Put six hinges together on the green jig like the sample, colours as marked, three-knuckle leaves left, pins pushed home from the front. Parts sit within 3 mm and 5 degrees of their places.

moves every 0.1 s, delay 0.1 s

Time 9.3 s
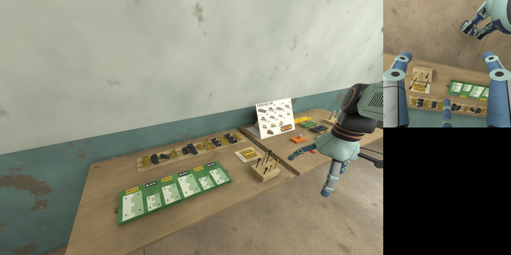C532 R606592327500600500400500491142t500418647i571541647m429541647e559514256 E495532

hold
B503499502
B511496507
B523492514
B534489521
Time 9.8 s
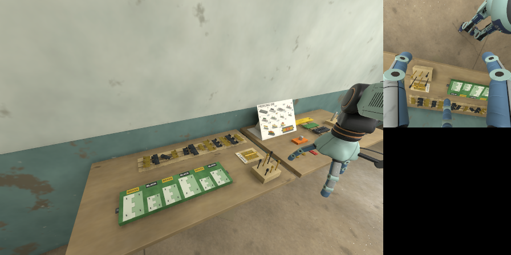C532 R606591328500600501400501491142t500418647i571541647m429541647e559514257 E495532

B544486527
B553484532
B559482535
B561482537
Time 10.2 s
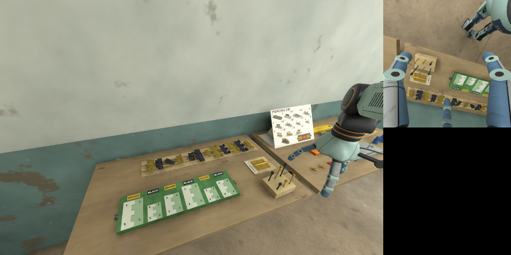C532 R606592328500600500400500491142t500418647i571541647m429541647e559514256 E495532

B561482538
B561482538
B558482536
B554483533
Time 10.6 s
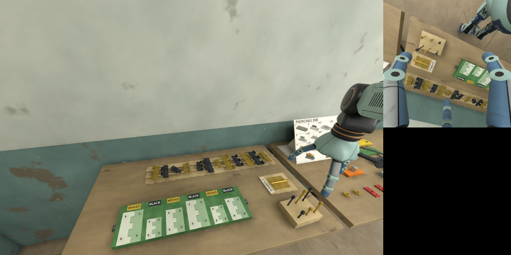C532 R606592327500600500400500491142t500418647i571541647m429541647e559514256 E495532

B546486528
B537489523
B526492517
B515495510
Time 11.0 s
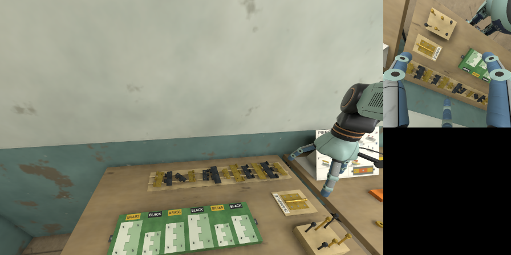C532 R606592327500600500400500491142t500418647i571541647m429541647e559514255 E495532

hold
hold
hold
hold
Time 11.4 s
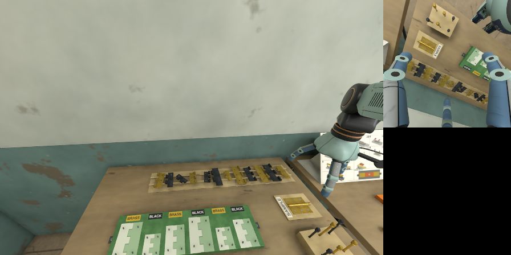C532 R606591328500600500400500491142t500418647i571541647m429541647e559514256 E495532

hold
hold
hold
hold
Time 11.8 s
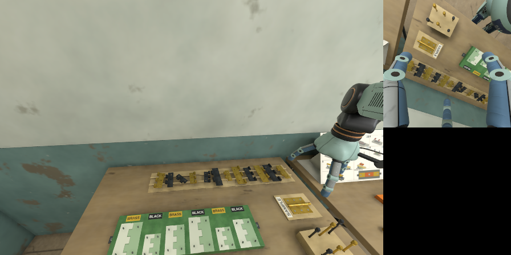C532 R606592327500600500400500491142t500418647i571541647m429541647e559514256 E495532

E494513
E483534
E473553
E473555
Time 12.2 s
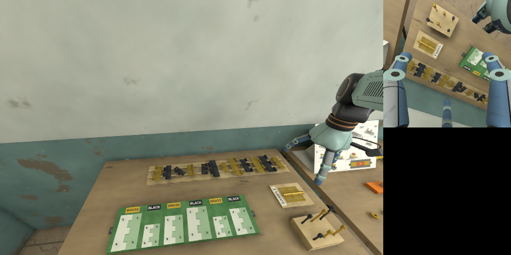C538 R600589334500600500401500486142t500418647i571541647m429541647e557512260 E492538

E481538
hold
hold
hold
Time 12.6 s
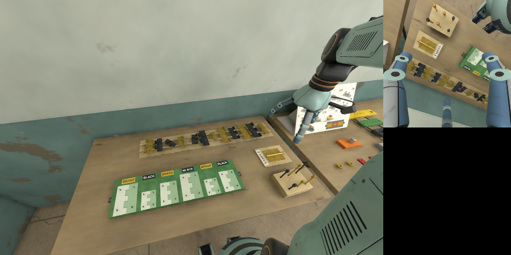C546 R593587342500600500402500480142t500418647i571541647m429541647e555509265 E489546

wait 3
Rt500499500
Rt500494497i506503497m494503497
Rt500484490i514508491m486508491
Rt500477484i521512485m479512485
Rt500478483i520512484m480512484
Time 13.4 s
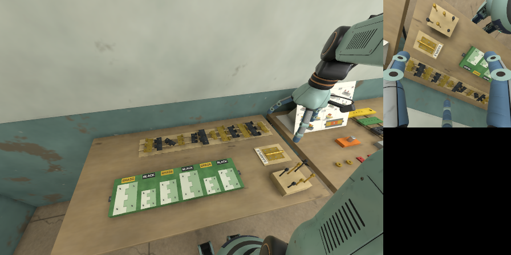C546 R593586342500600500402500479142t500408641i579545642m421545642e555509265 E488546

Rt500487489
hold
hold
hold
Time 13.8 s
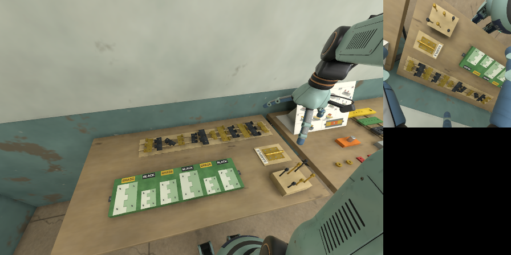C546 R593586342500600500402500479142t500391627i595555629m405555629e555509265 E488546

R495502501t500509507i492495506m508495506
R488505502500501500500t500512510i488493509m512493509
R478509504500504500500
R468513507500509501500t500513509i490494507m510494507
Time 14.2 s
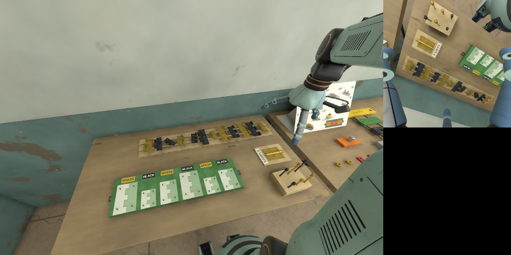C546 R588589343500600500402500482142t500401636i585549636m415549636e554509265 E488546

R456518509500517502500t500513508i489493508m511493508
R447522511499525502500t500512508i489494508m511494508
R441524512499531502500t500509506i491495507m509495507
R439526512498535503500t500508503i491495504m509495504
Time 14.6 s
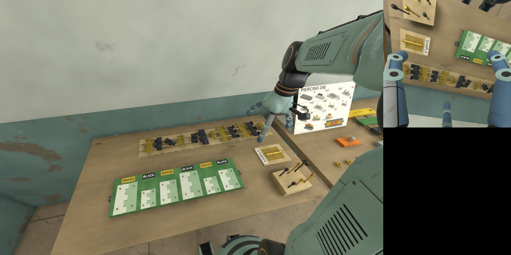C546 R566598347499600500401499517142t500415645i574543645m426543645e551509266 E488546

R440525512498538504500t500508501i489494502m511494502
R439526512497541504500t500507501i496498501m504498501
R439526512497542504500t500505500i496498500m504498500
R438526513496544503500t500501500i499499500m501499500
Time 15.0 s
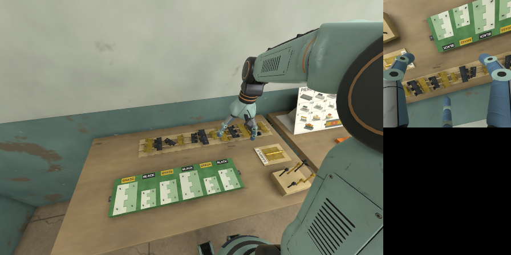C546 R540609352493600498428497569137t500424647i566539647m433539647e548512274 E488546

R439526513496545503500t500503502i484491502m516491502
R439526513495545504500t500498500i499499500m501499500
R438526513494547504500t500507502i492495502m508495502
R438526513493547503500t500501499i506503499m494504499
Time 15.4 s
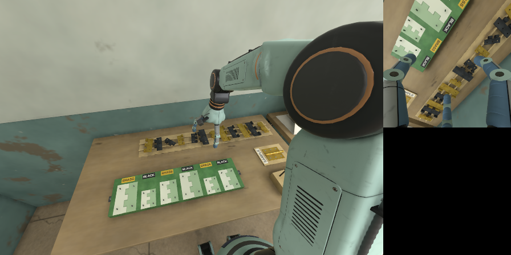C546 R513620357488599497488502599125t500426648i559534648m441534648e540517285 E488546

R439526513493545503500
R439526512493544503500i506503498
R439526512493544503500t500499499m497501499
R438526513492543503500
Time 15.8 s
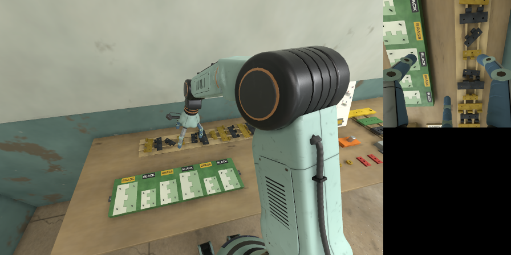C546 R486631362482598496551513585130t500427647i563536647m437537647e529527296 E488546

R439526513492539503500
R438527513492537502500
R438526513492534502500
R438526513493531502500
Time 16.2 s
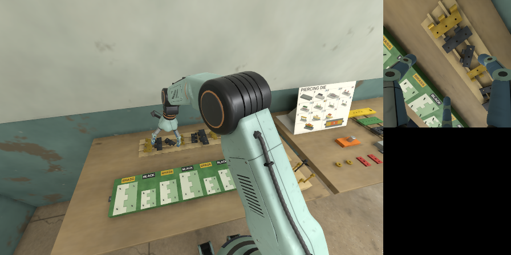C546 R460642368478597494587523543131t500426647i564537647m436537647e515542306 E488546

R441525513495522501500
R444524512497514501500
R453521510499507501500
R464517508
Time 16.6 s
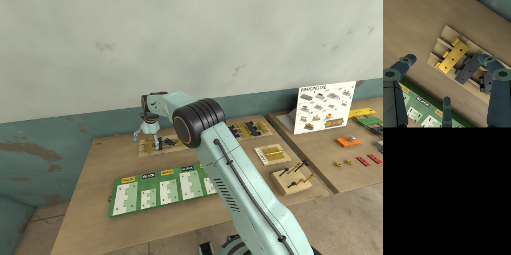C546 R436652372476597494595525520131t500426647i564537647m436537647e502562311 E488546

R476512506
R485508504
R492503502
hold
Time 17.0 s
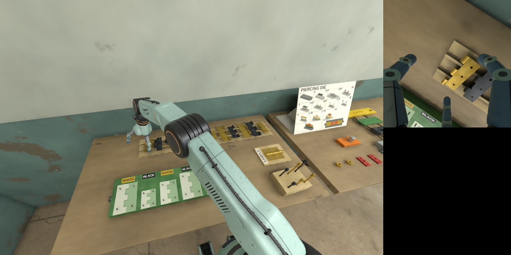C546 R428656374476597494595525520131t500426647i564537647m436537647e497571313 E488546

hold
hold
hold
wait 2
R498509502500507500500
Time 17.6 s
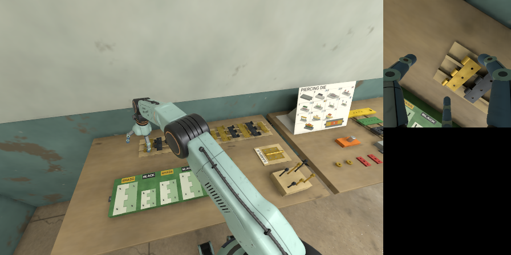C546 R428656374475597495595525520131t500426647i564537647m436537647e497571313 E488546

R497517503500512500500
R497518501500508500500
R499513500t500508500i495497500m504498500
R500509500t500514500i489494500m510495500
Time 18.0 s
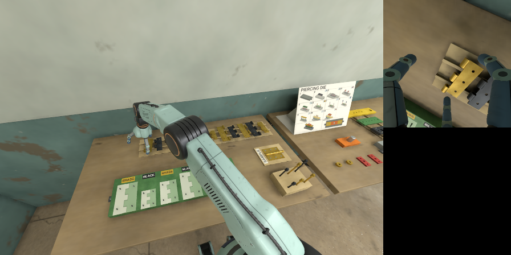C546 R427662374475597497596525509131t500427647i564536647m436536647e496574313 E488546

R500505501
R500502500i496498500m508495500
R500501500t500496500i498500500m501500500
Rt500495501i493497501m505498501
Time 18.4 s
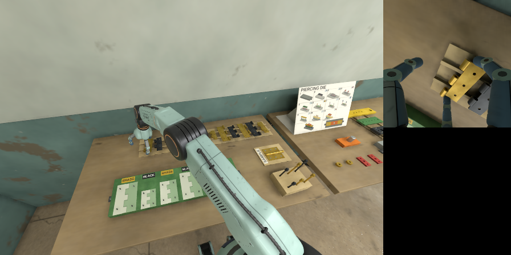C546 R427664375475597497596525509110t500440647i557532646m444532647e496575313 E488546

Rt500500501i487494501m510495501
Rt500505501i485492501m514493501
Rt500506501
R500499500
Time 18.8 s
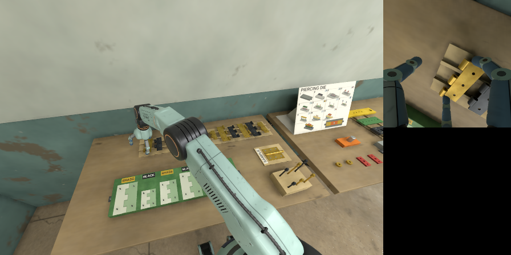C546 R427664375475597497596525509107t500439648i555528647m443529647e496575313 E488546

R500498500
R500495500
R500491500
R500485500
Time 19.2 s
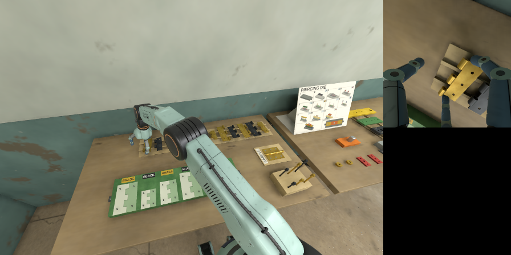C546 R427663375475597497596525509105t500442648i555527647m444528647e496574313 E488546

R500481500
R500476500
R501476499
R500483500
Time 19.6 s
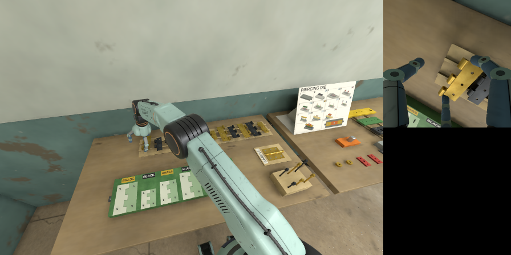C546 R427654375475597497596526509105t500442648i555527647m444528647e497569312 E488546

hold
hold
hold
R501500499
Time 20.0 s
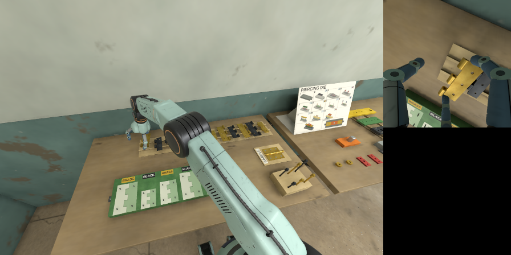C546 R427651374475597497596526509105t500442648i555527647m444528647e497569312 E488546

R503500496
R507499491500498500500
R513498483500487500500
R519498476500474500500
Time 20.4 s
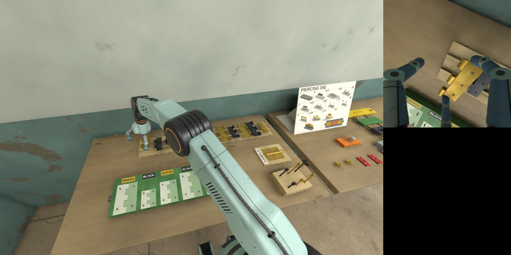C546 R429651372475597496596526513105t500442648i555527647m444528647e499563310 E488546

R522499471500463499500
R523499469500455499500
R522499469499451499500
R521498471499451499500
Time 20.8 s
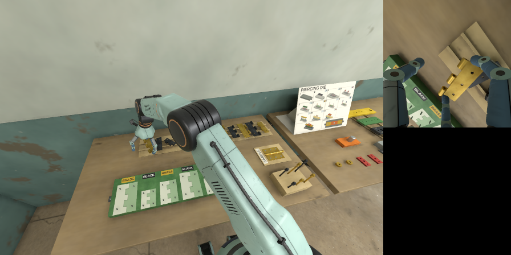C546 R439651359481597484573525564105t500442648i555527647m444528647e502555308 E488546

R520498473499451498500
R519499474499451498500
R518500474499451498500
R518499473499450498500
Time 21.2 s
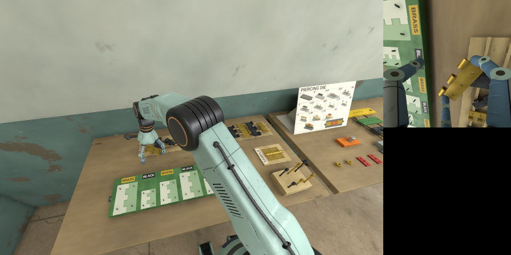C546 R448651347499597476512524596105t500442648i555527647m444528647e501551304 E488546

R519498473499450498500
R519498472498450498500
R519499473498451498500
R519499472498451498500
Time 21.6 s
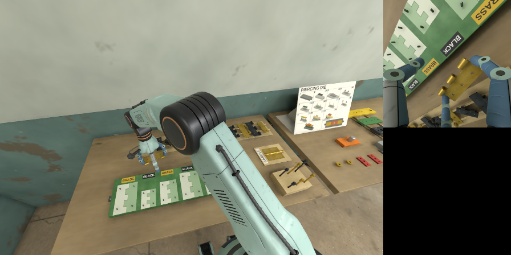C546 R457650335518596480444526579105t500442648i555527647m444528647e500543297 E488546

R520498470498450499500
R522498468498451499500
R525499465499452498500
R527501463499455498500
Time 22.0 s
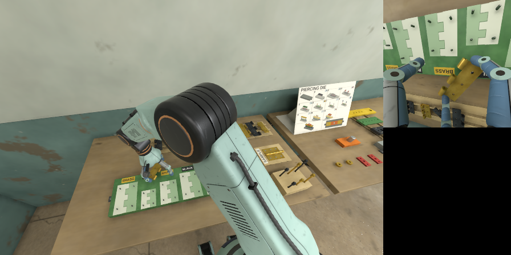C546 R467650322529596496406529520105t500442648i555527647m444528647e504532285 E488546

R525505466498469498500
R520509472499485499500
R513511483
R506510492
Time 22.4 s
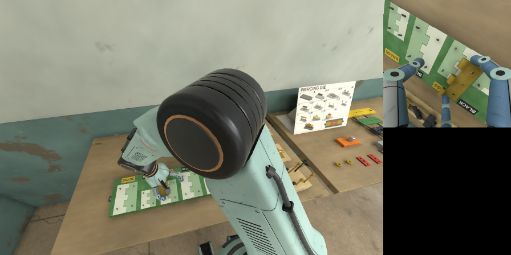C546 R477653309530595507407531481105t500442648i555527647m444528647e507526279 E488546

R502506497
hold
hold
hold
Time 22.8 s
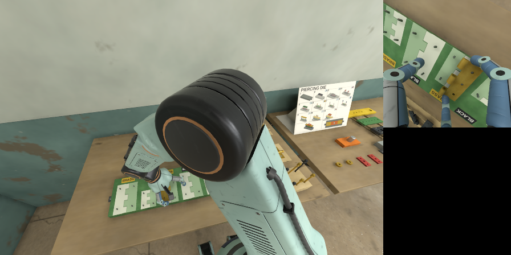C546 R477655308530595507407531482105t500442648i555527647m444528647e506527279 E488546

hold
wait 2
R497501499499499500500
R495502498
R496502498
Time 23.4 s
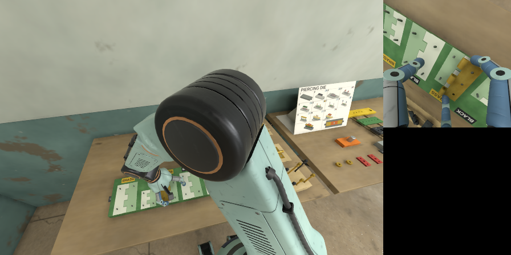C546 R477655308530595506407531481105t500442648i555527647m444528647e505527279 E488546

hold
hold
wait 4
R501500500
hold
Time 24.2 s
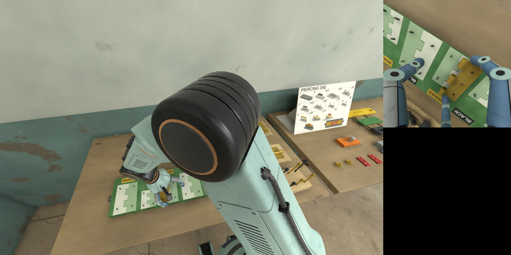C546 R476656307530595506407531481105t500442648i555527647m444528647e505528279 E488546

R501501500
R500503500
R500503500
R500502500
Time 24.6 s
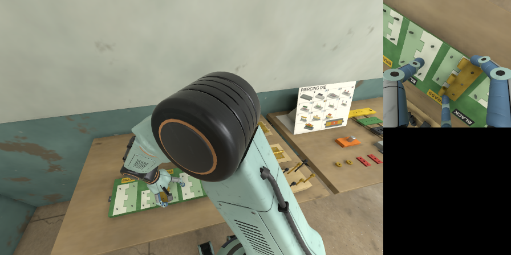C546 R476657307530595506407531481105t500442648i555527647m444528647e505528280 E488546

R500501500501500501500
R500501500
R500501499500500500500
hold
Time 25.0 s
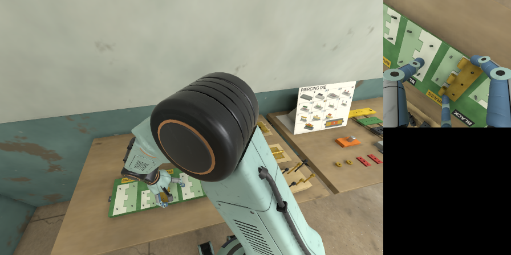C546 R476657307529595507407530481105t500442648i555526647m444528647e504528280 E488546

R500500500
hold
Ri487496501m513497501
Rt500496500i492499501m508499501
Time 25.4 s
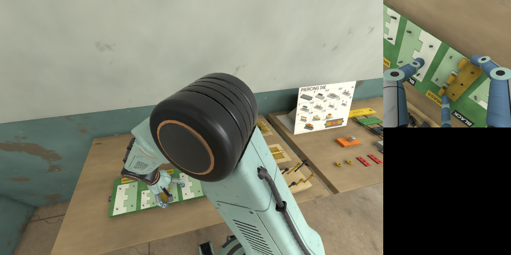C546 R476658307529595507407530481105t500442648i555526647m444528647e504528280 E488546

Rt500490499i502505501m499504501
Rt500486499i509509500m493508500
R501500500t500489498i509509499m492509499
Ri507508499m492510499
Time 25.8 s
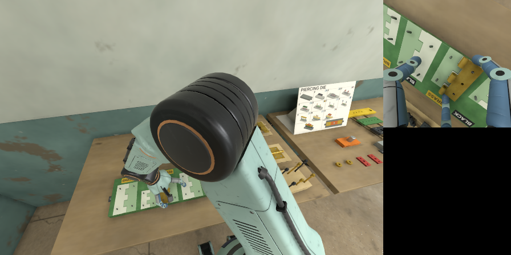C546 R476657307529595507407530481120t500430648i560532648m441531648e505528280 E488546

R501501501i502504499m494508498
R501500501t500499500i500501500m495507498
hold
Rm499501499
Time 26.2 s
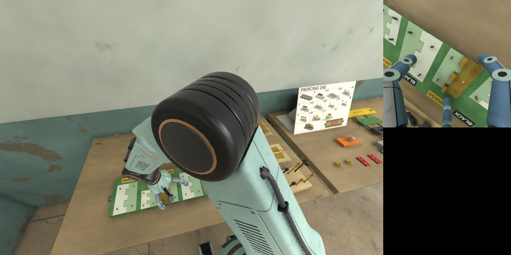C546 R477657307529595507407530481133t500427646i564537647m434540646e505528280 E488546

Rm502498501
Rm503497501
Rm503497501
hold
Rm502498501
Rm502498501
R500496500
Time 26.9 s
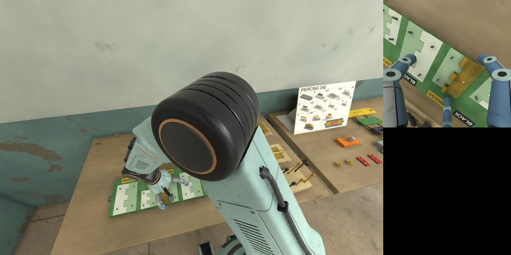C546 R477657307529595507407530481132t500426647i564537647m436537646e505528280 E488546

R500490502
R498483508
R496479516m499501500
R493482527
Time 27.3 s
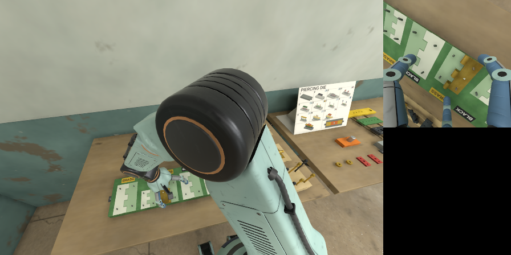C546 R476652310529595507407530481130t500426647i564537647m437536647e508526279 E488546

R490488539
R487497549
R485503556
R485506558
